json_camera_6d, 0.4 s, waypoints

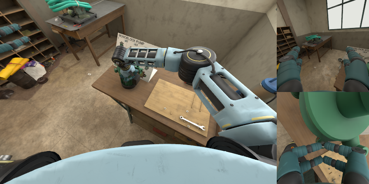R -51 -104 637, 14 28 95, 76 -65 8, 4, tips 19 -10 109, 19 11 110, -19 6 109, -19 -7 109. L -456 -193 294, -12 -80 59, 98 -2 18, 112, tips 19 66 131, 19 -66 131, -19 -66 131, -19 66 131. Base. Camera 674, 0 -54 -84
{"right": {"position": [-0.051, -0.104, 0.637], "rotation": [-0.638, -0.708, 0.304, 0.757, -0.649, 0.077], "gripper": 0.004, "thumb": [0.019, -0.010, 0.109], "index": [0.019, 0.011, 0.110], "middle": [-0.019, 0.006, 0.109], "ring": [-0.019, -0.007, 0.109]}, "left": {"position": [-0.456, -0.193, 0.294], "rotation": [0.132, -0.602, -0.788, 0.984, -0.015, 0.176], "gripper": 0.112, "thumb": [0.019, 0.066, 0.131], "index": [0.019, -0.066, 0.131], "middle": [-0.019, -0.066, 0.131], "ring": [-0.019, 0.066, 0.131]}, "base": [0.000, 0.000, 0.000]}

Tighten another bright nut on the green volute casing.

{"right": {"position": [-0.052, -0.103, 0.637], "rotation": [-0.583, -0.752, 0.308, 0.800, -0.597, 0.057], "gripper": 0.000, "thumb": [0.019, 0.005, 0.095], "index": [0.019, -0.011, 0.086], "middle": [-0.019, -0.014, 0.087], "ring": [-0.019, 0.013, 0.087]}, "left": {"position": [-0.455, -0.193, 0.294], "rotation": [0.132, -0.602, -0.788, 0.984, -0.015, 0.177], "gripper": 0.112, "thumb": [0.019, 0.066, 0.131], "index": [0.019, -0.066, 0.131], "middle": [-0.019, -0.066, 0.131], "ring": [-0.019, 0.066, 0.131]}, "base": [0.000, 0.000, 0.000]}
